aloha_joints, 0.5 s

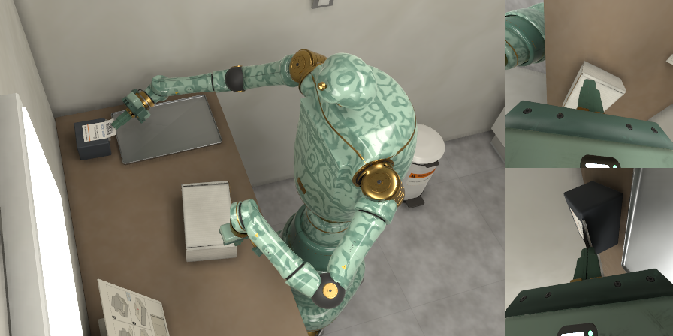R joints 39 40 -14 44 129 -45 -156, 653 -483 89, 90 32 -30, -32 3 -95, 0. L joints 68 39 -62 113 119 -121 18, 428 142 176, 1 -17 -98, 100 0 1, 0. Torso joints 381. Base. Camera 762 897 1705, -25 -53 -81, -93 36 5
[1.178, 0.685, -1.074, 1.967, 2.074, -2.106, 0.313, 0.00, 0.675, 0.697, -0.250, 0.761, 2.253, -0.788, -2.716, 0.00, 0.381, 0.000, 0.000, 0.000]

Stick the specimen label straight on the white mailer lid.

[1.179, 0.685, -1.074, 1.967, 2.074, -2.106, 0.313, 0.00, 0.742, 0.781, -0.330, 0.885, 2.135, -0.760, -2.467, 0.00, 0.382, 0.000, 0.000, 0.000]
